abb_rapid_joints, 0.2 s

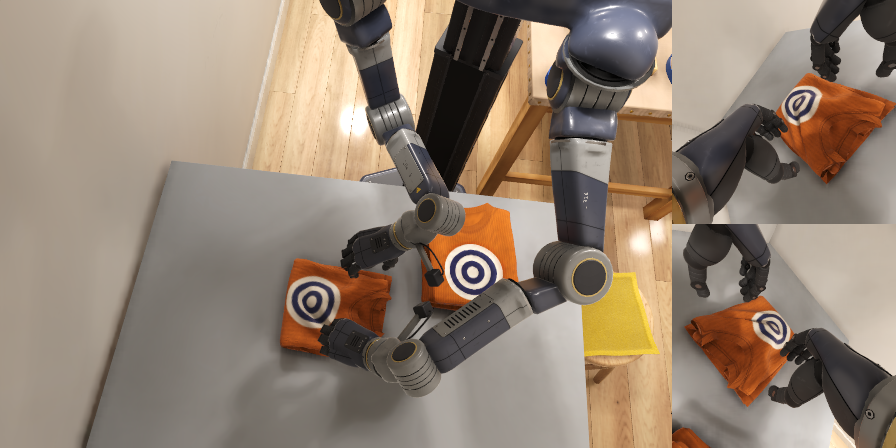R joints -71 27 25 83 -51 -106 83, 404 18 883, 1 -1 -100, 64 -77 1, 51, tips 15 14 124, 21 80 125, 4 80 126, -13 81 122, -27 83 109. L joints 22 62 -75 52 96 -69 -74, 558 57 883, 1 -2 -100, 4 100 -2, 52, tips 15 -14 124, 21 -81 125, 4 -80 125, -12 -81 122, -28 -83 109. Torso joints 638. Base. Camera 710 122 1890, -33 -20 -92, -49 87 -1
T_ROB_R: MoveAbsJ [-70.6,26.9,25.5,82.8,-51.4,-106.3,82.8], vmax, fine, tool0;
T_ROB_R: g_MoveTo 51.4;
T_ROB_R: Set_thumb [14.9,13.7,124.3];
T_ROB_R: Set_index [21.1,80.1,125.2];
T_ROB_R: Set_middle [4.1,80.2,125.5];
T_ROB_R: Set_ring [-12.5,80.5,121.6];
T_ROB_R: Set_little [-27.4,83.1,109.1];
T_ROB_L: MoveAbsJ [22.2,62.2,-75.5,51.8,95.7,-68.8,-73.5], vmax, fine, tool0;
T_ROB_L: g_MoveTo 51.7;
T_ROB_L: Set_thumb [14.9,-13.7,124.3];
T_ROB_L: Set_index [20.6,-80.5,125.4];
T_ROB_L: Set_middle [3.8,-80.1,125.1];
T_ROB_L: Set_ring [-12.1,-81.1,122.0];
T_ROB_L: Set_little [-27.6,-82.7,109.0];
Set_torso [638.3];
Set_base [0.0,0.0,0.0];

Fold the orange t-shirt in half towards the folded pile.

T_ROB_R: MoveAbsJ [-70.4,26.4,25.7,83.6,-50.7,-105.9,82.4], vmax, fine, tool0;
T_ROB_R: g_MoveTo 51.7;
T_ROB_R: Set_thumb [15.0,13.5,124.3];
T_ROB_R: Set_index [21.0,80.4,124.9];
T_ROB_R: Set_ring [-12.5,80.4,121.6];
T_ROB_R: Set_little [-27.1,82.5,109.0];
T_ROB_L: MoveAbsJ [20.6,62.8,-75.5,50.5,96.0,-70.1,-74.5], vmax, fine, tool0;
T_ROB_L: Set_thumb [15.0,-13.5,124.3];
T_ROB_L: Set_index [20.6,-80.7,125.4];
T_ROB_L: Set_middle [3.8,-79.9,125.1];
T_ROB_L: Set_ring [-12.1,-81.2,122.0];
T_ROB_L: Set_little [-27.6,-82.9,109.0];
